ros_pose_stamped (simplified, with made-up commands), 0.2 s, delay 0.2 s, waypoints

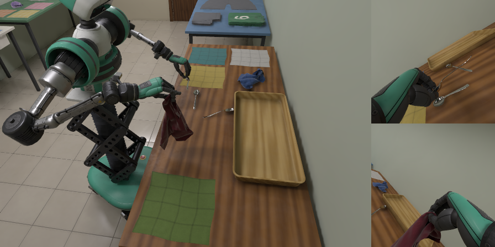R 433 -271 1132, 56 32 -76, 67 38 65, 0, tips 17 46 121, 21 57 126, 4 50 123, -12 49 122, -27 87 110. L 408 226 923, 30 -19 -94, -95 4 -31, 0, tips 16 -42 124, 21 -55 126, 4 -54 125, -13 -57 122, -28 -51 109. Base. Camera 626 -1031 1680, -13 74 -66, 99 15 -3
right_pose: {position: {x: 0.4334, y: -0.2707, z: 1.1319}, orientation: {x: 0.473, y: 0.811, z: 0.297, w: 0.172}}
right_gripper: {position: 0.0000}
right_thumb: {thumb_x: 0.0173, thumb_y: 0.0459, thumb_z: 0.1214}
right_index: {index_x: 0.0211, index_y: 0.0572, index_z: 0.1260}
right_middle: {middle_x: 0.0040, middle_y: 0.0496, middle_z: 0.1235}
right_ring: {ring_x: -0.0121, ring_y: 0.0486, ring_z: 0.1217}
right_little: {little_x: -0.0274, little_y: 0.0875, little_z: 0.1097}
left_pose: {position: {x: 0.4081, y: 0.2262, z: 0.9235}, orientation: {x: -0.673, y: 0.718, z: -0.173, w: 0.046}}
left_gripper: {position: 0.0000}
left_thumb: {thumb_x: 0.0162, thumb_y: -0.0424, thumb_z: 0.1238}
left_index: {index_x: 0.0208, index_y: -0.0554, index_z: 0.1255}
left_middle: {middle_x: 0.0038, middle_y: -0.0538, middle_z: 0.1252}
left_ring: {ring_x: -0.0125, ring_y: -0.0567, ring_z: 0.1218}
left_little: {little_x: -0.0279, little_y: -0.0510, little_z: 0.1092}
base: {forward: 0.0000, left: 0.0000, turn_left: 0.000}

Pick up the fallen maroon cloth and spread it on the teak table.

right_pose: {position: {x: 0.4332, y: -0.2706, z: 1.1314}, orientation: {x: 0.475, y: 0.810, z: 0.298, w: 0.170}}
right_thumb: {thumb_x: 0.0190, thumb_y: 0.0666, thumb_z: 0.1105}
right_index: {index_x: 0.0200, index_y: 0.0394, index_z: 0.1185}
right_middle: {middle_x: 0.0042, middle_y: 0.0455, middle_z: 0.1207}
right_ring: {ring_x: -0.0121, ring_y: 0.0485, ring_z: 0.1217}
right_little: {little_x: -0.0271, little_y: 0.0892, little_z: 0.1096}
left_pose: {position: {x: 0.4078, y: 0.2265, z: 0.9237}, orientation: {x: -0.673, y: 0.718, z: -0.169, w: 0.045}}
left_thumb: {thumb_x: 0.0115, thumb_y: -0.0595, thumb_z: 0.1160}
left_index: {index_x: 0.0202, index_y: -0.0426, index_z: 0.1200}
left_middle: {middle_x: 0.0042, middle_y: -0.0490, middle_z: 0.1233}
left_ring: {ring_x: -0.0120, ring_y: -0.0541, ring_z: 0.1209}
base: {forward: 0.0003, left: 0.0000, turn_left: 0.000}
